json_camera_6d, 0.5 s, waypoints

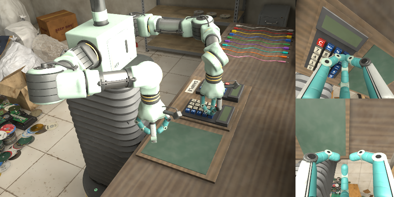R 21 125 913, 8 82 57, -85 35 -38, 26, tips 0 -21 132, 19 11 132, -18 10 133. L 257 52 1090, 7 82 57, 55 45 -71, 0, tips 0 7 146, 6 -2 146, -4 -2 146. Base. Camera 744, -8 -82 -57
{"right": {"position": [0.021, 0.125, 0.913], "rotation": [0.515, 0.455, -0.726, -0.853, 0.352, -0.384], "gripper": 0.026, "thumb": [0.000, -0.021, 0.132], "index": [0.019, 0.011, 0.132], "middle": [-0.018, 0.010, 0.133]}, "left": {"position": [0.257, 0.052, 1.090], "rotation": [0.834, -0.364, 0.414, 0.547, 0.446, -0.709], "gripper": 0.000, "thumb": [0.000, 0.007, 0.146], "index": [0.006, -0.002, 0.146], "middle": [-0.004, -0.002, 0.146]}, "base": [0.000, 0.000, 0.000]}

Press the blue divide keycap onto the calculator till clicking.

{"right": {"position": [0.023, 0.125, 0.913], "rotation": [0.526, 0.456, -0.718, -0.847, 0.351, -0.399], "gripper": 0.027, "thumb": [0.000, -0.022, 0.132], "index": [0.019, 0.011, 0.133], "middle": [-0.018, 0.010, 0.133]}, "left": {"position": [0.258, 0.054, 1.090], "rotation": [0.836, -0.365, 0.410, 0.544, 0.451, -0.707], "gripper": 0.033, "thumb": [0.000, -0.017, 0.130], "index": [-0.024, 0.014, 0.120], "middle": [0.025, 0.014, 0.121]}, "base": [0.000, 0.000, 0.000]}
